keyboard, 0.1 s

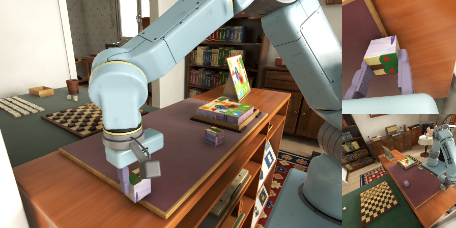R -80 259 325, 0 100 0, -68 0 -73, 39. Base. Camera 309, 0 34 94, 100 0 0

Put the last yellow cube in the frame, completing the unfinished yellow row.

> d1 r12 w1 x10
